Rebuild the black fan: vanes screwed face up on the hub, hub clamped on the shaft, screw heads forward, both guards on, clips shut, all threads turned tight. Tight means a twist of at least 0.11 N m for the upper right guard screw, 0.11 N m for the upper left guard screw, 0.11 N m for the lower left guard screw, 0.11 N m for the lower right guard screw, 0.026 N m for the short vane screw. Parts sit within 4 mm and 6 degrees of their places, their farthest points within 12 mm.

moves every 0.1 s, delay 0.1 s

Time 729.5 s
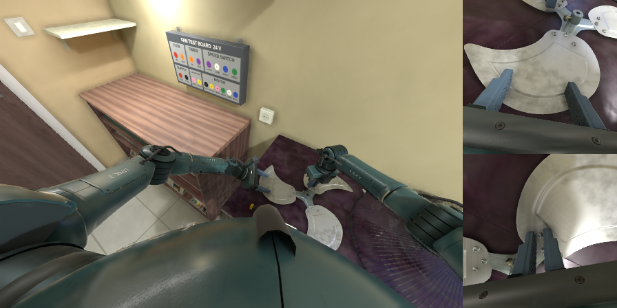C549 R592659341501600500599499511011e602580271 L542658342583555495494499400072e450581311 E511549

R501503502500522500500
R501503502500542500500
R501503502500552500500
R501503501500555500497
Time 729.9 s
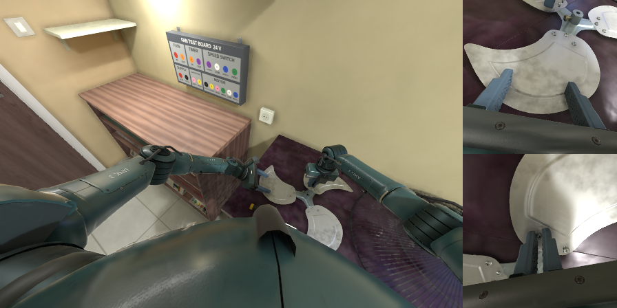C549 R592659341501600500596499472008e601581271 L542658342583555495494499400072e450581311 E511549

R501503501500555500500e495509496
R500503501500555501500
R500503501500555501500
R500503501500552501510
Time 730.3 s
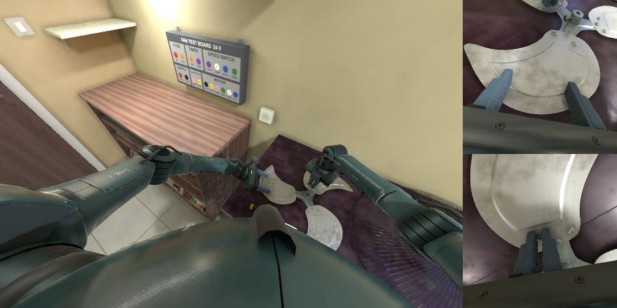C549 R593659341501600500548499412008e599584270 L542658342583555495494499400072e450581311 E511549

R499503501500534500503
R499503501
hold
hold
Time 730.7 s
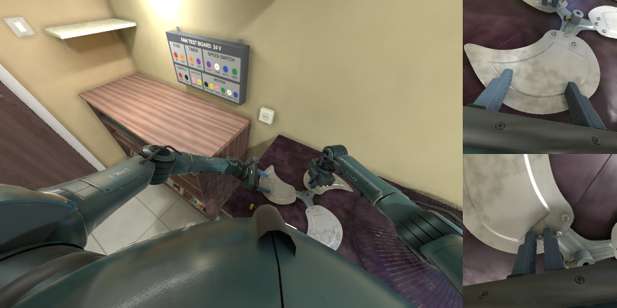C549 R593659341502600500510500400011e598585269 L542658342583555495494499400072e450581311 E511549

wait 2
R499502501500500501495
hold
R500503502
hold
R500502502500511500497
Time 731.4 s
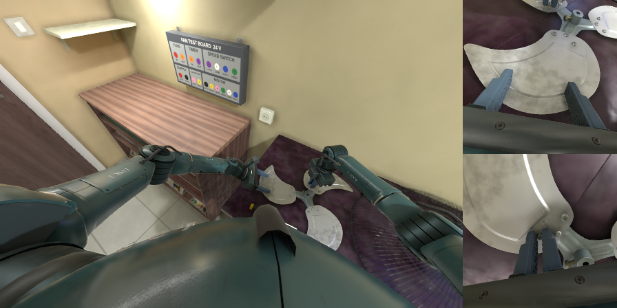C549 R592659341501600500509500400008e598585269 L542658342583555495494499400072e450581311 E511549

R500503502500531500500
R500503502500547501500
R500502502500553501500
R500502502500553500500
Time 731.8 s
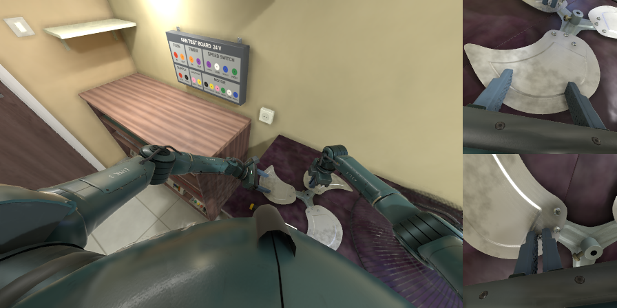C549 R593659341501600500471500404008e597586269 L542658342583555495494499400072e450581311 E511549

R500503502501553500500
R500503502501542500500
R500502503500522501500
hold
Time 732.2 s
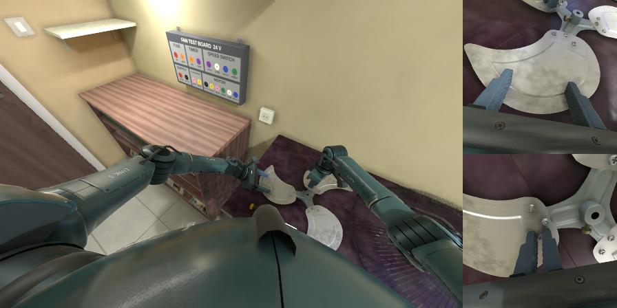C549 R592659341502600500416502445008e596589268 L542658342583555495494499400072e450581311 E511549

hold
R501502501
hold
hold
